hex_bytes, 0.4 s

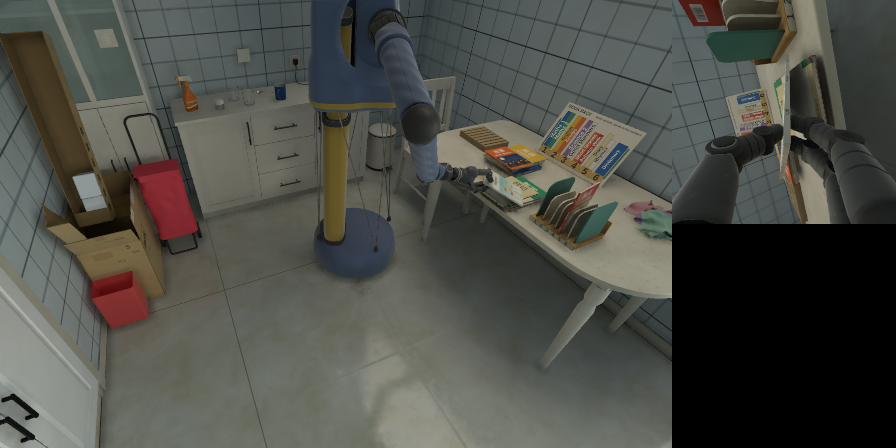R 706 888 1369, 90 35 25, -39 91 13, 1, tips 0 -10 176, 15 13 178, -15 13 178. Base. Camera 1754, 1 64 77, 100 -1 0

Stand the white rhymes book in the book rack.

83455F8545008029F4FFF800800800800800800800800800800800800
